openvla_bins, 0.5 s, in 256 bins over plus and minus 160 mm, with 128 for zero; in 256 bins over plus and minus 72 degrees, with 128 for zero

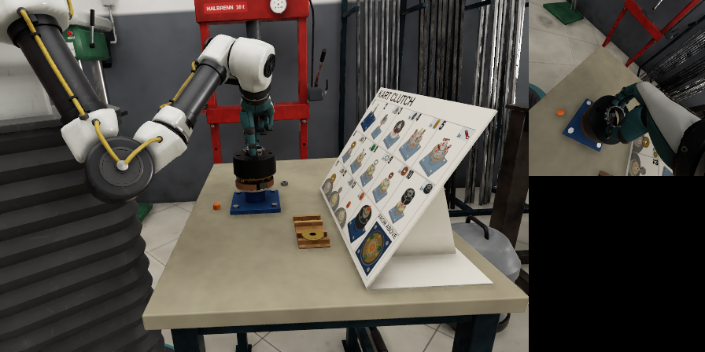R -29 -67 782, 5 94 32, -3 -32 95, 44, tips 14 16 124, 24 74 125, 5 76 125, -10 42 56, -22 42 51. Base. Camera 1185, -5 -94 -32

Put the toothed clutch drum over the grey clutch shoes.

126 134 130 127 117 125 77 128 128 128 128 128 128 128 128 128 128 128 128 128 128 128 128 128 128
